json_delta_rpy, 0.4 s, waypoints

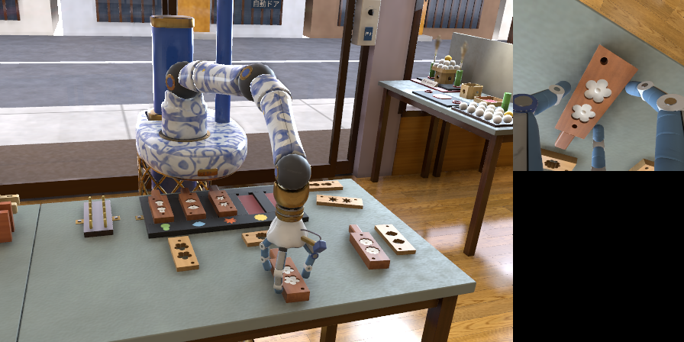R 668 116 25, -1 0 -100, -6 -100 0, 84, tips 0 -51 147, 43 25 147, -43 25 146. Base. Camera 1561 -266 664, -88 30 -37, 30 95 5

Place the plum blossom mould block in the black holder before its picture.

{"arm": {"position": {"x": -0.4, "y": 0.0, "z": -0.7}, "rotation": {"roll": 0.0, "pitch": -0.1, "yaw": 0.0}, "grip": 0.51, "thumb": {"thumb_x": 0.0, "thumb_y": 8.5, "thumb_z": 0.0}, "index": {"index_x": -7.5, "index_y": -4.0, "index_z": 0.0}, "middle": {"middle_x": 7.5, "middle_y": -4.5, "middle_z": 0.0}}, "base": {"forward": -0.1, "left": -0.1, "turn_left": 0.0}}
